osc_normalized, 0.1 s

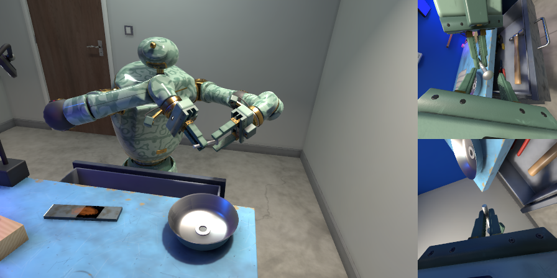R 696 -142 1005, 79 20 -57, -58 -2 -81, 9. L 702 -89 1003, -5 -92 -39, -29 38 -88, 47. Camera 1178 -502 1313, -70 56 -43, 60 80 5

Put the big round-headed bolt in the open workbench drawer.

[0.000, 0.000, 0.000, 0.000, 0.000, 0.000, 1.00, 0.000, 0.006, 0.000, 0.000, 0.000, 0.000, 0.14]
